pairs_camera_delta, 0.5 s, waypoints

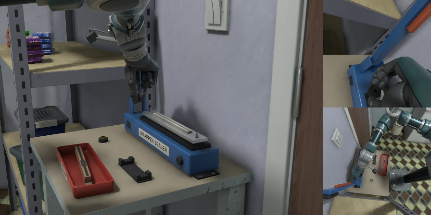R -67 -26 1014, 0 97 25, 25 -24 94, 18, tips 15 31 123, 24 65 125, 6 64 124, -10 43 56, -22 42 51. Base. Camera 350, -1 -97 -26

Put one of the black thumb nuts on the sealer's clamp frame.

position x=+36 y=+4 z=+4 rotation rx=+0.1 ry=+0.0 rz=-0.2 grip=-15 thumb thumb_x=+1 thumb_y=+14 thumb_z=-5 index index_x=-1 index_y=-7 index_z=-2 middle middle_x=+0 middle_y=-7 middle_z=-3 ring ring_x=+0 ring_y=-1 ring_z=+0 little little_x=+0 little_y=+0 little_z=+0 | base forward=+0 left=+0 turn_left=+0.0
